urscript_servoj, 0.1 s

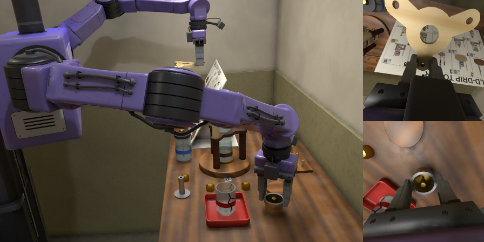R joints 88 44 66 75 74 77 -34, 577 -305 47, 0 0 -100, 67 -75 0, 52. L joints 127 34 49 75 93 99 -21, 591 255 312, 0 0 -100, 31 95 0, 29. Torso joints 756. Camera 173 -906 541, 25 90 -36, 95 -29 -7
servoj([1.5446, 0.7710, 1.1459, 1.3038, 1.2961, 1.3441, -0.5936]) # right
rq_move(115) # right
servoj([2.2135, 0.5907, 0.8615, 1.3057, 1.6268, 1.7353, -0.3633]) # left
rq_move(177) # left
set_torso([0.756])

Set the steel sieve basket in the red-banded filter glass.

servoj([1.6281, 0.7709, 1.1438, 1.3754, 1.2846, 1.4263, -0.5645]) # right
rq_move(132) # right
servoj([2.2148, 0.5925, 0.8610, 1.3075, 1.6266, 1.7357, -0.3637]) # left
rq_move(214) # left
